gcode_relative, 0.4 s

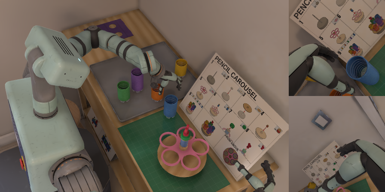R 495 -403 367, 24 97 -6, 90 -25 -37, 81, tips 13 -10 103, 18 89 104, 3 90 105. L 549 100 137, 0 -3 -100, -99 11 -1, 71, tips 13 3 105, 18 -82 105, 4 -81 105. Base. Camera 49 -641 1116, 30 58 -75, 89 -45 1

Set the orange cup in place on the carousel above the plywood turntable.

T2 G91 G1 X-6.1 Y60.0 Z-5.8 A-0.8 B0.0 C14.7 S72.2
